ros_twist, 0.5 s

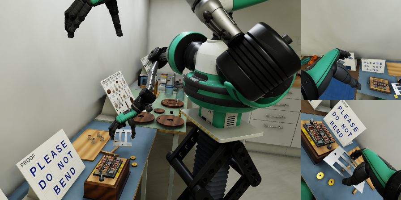R 297 -242 122, 3 0 -100, 100 -8 3, 78, tips 15 1 125, 24 95 126, 6 93 126, -10 43 56, -22 41 51. L 453 83 596, 0 -35 -94, -100 0 0, 96, tips 15 12 123, 21 -106 124, 4 -106 125, -13 -107 122, -28 -104 102. Base. Camera 524 677 611, -34 -89 -31, -94 34 6

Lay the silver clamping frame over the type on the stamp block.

right_twist: {linear: {x: 0.100, y: 0.168, z: 0.009}, angular: {x: 0.01, y: 0.05, z: -0.33}}
right_gripper: {position: 0.063}
right_thumb: {thumb_x: 0.000, thumb_y: 0.000, thumb_z: 0.000}
right_index: {index_x: 0.000, index_y: 0.000, index_z: 0.000}
right_middle: {middle_x: 0.000, middle_y: 0.000, middle_z: 0.000}
right_ring: {ring_x: 0.000, ring_y: 0.000, ring_z: 0.000}
right_little: {little_x: 0.000, little_y: 0.000, little_z: 0.000}
left_twist: {linear: {x: 0.000, y: 0.000, z: 0.000}, angular: {x: 0.00, y: 0.00, z: 0.00}}
left_gripper: {position: 0.096}
left_thumb: {thumb_x: 0.000, thumb_y: 0.000, thumb_z: 0.000}
left_index: {index_x: 0.000, index_y: 0.000, index_z: 0.000}
left_middle: {middle_x: 0.000, middle_y: 0.000, middle_z: 0.000}
left_ring: {ring_x: 0.000, ring_y: 0.000, ring_z: 0.000}
left_little: {little_x: 0.000, little_y: 0.000, little_z: 0.000}
cmd_vel: {linear: {x: 0.000, y: 0.000}, angular: {z: 0.000}}
